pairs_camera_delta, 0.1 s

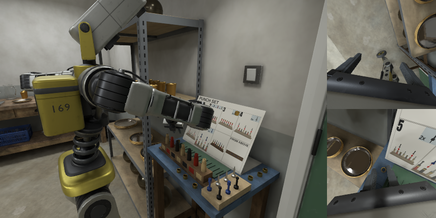R 83 135 997, 26 59 76, 94 3 -35, 28. L -449 50 1076, 1 96 28, 100 1 -8, 110. Base. Camera 482, -2 -96 -28

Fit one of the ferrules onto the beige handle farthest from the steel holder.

R: position x=+9 y=+11 z=+13 rotation rx=-6.3 ry=-5.0 rz=+3.1 grip=+10 | L: position x=+0 y=+0 z=+0 | base forward=+0 left=+0 turn_left=+0.0
